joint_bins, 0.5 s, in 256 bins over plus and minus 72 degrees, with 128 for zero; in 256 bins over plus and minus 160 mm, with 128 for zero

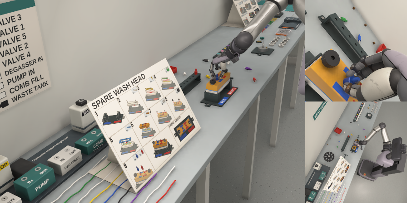R joints 131 39 41 126 59 53 -84, 474 -90 100, 3 -2 -100, 100 1 3, 7, tips 13 31 103, 21 51 104, 4 51 105, -9 36 47. Torso joints 770. Base. Camera -45 1241 711, 49 -75 -45, -85 -52 -5

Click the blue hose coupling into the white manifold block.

128 128 128 128 128 128 128 82 128 119 129 128 135 128 128 135 128 128 127 131 128 128 128 128
